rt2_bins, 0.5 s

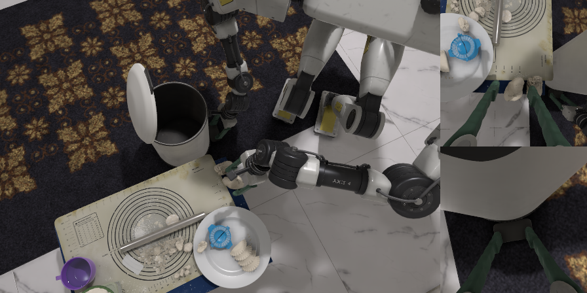R 270 -375 37, 21 -26 -94, -78 -63 0, 56. L 526 -217 327, 23 -30 -93, -80 -60 0, 67. Camera 730 -209 1330, -29 -9 -95, -34 94 1

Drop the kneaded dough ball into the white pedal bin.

0 128 128 128 128 128 128 139 128 129 92 128 128 131 129
